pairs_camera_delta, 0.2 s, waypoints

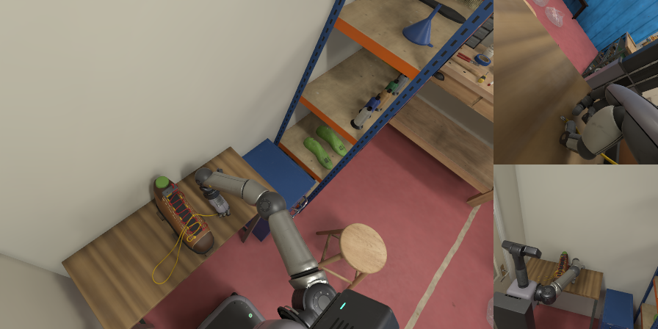R -107 193 1090, -16 51 84, 71 65 -26, 5, tips 14 27 90, 15 52 92, 6 37 62, -8 34 55. Base. Camera 1043, 17 -51 -84

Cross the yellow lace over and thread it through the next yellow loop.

position x=-10 y=+6 z=-11 rotation rx=-0.1 ry=-0.5 rz=+0.2 grip=-1 thumb thumb_x=+0 thumb_y=-1 thumb_z=+0 index index_x=+0 index_y=+0 index_z=+0 middle middle_x=+0 middle_y=+0 middle_z=-1 ring ring_x=+0 ring_y=+0 ring_z=+0 | base forward=+0 left=+0 turn_left=+0.0
